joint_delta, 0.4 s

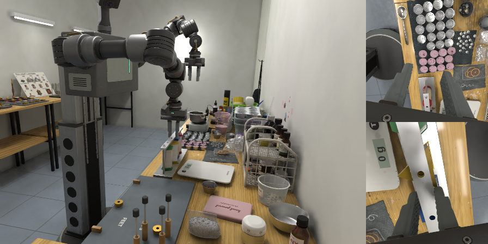R joints 95 3 -110 108 -69 -1 96, 426 -33 138, 0 0 -100, -99 -12 0, 22. L joints 146 49 -131 129 -72 29 -118, 400 351 370, 0 0 -100, 98 -18 0, 40. Torso joints 759. Base. Camera 803 -1037 461, -31 92 -24, 95 32 4

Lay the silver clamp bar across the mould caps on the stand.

R494499496496502494497479 B500500500
